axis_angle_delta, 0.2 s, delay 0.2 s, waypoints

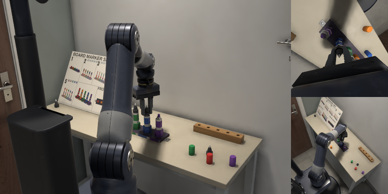R 499 193 109, 0 0 -100, -89 45 0, 24. Base. Camera -554 -592 693, 75 56 -37, 59 -81 -3

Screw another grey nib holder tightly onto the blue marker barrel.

position: 0.1 0.0 -0.2; rotation: -0.01 0.00 -1.00 51.8; gripper: 0.0
base: 0.0 0.0 0.0
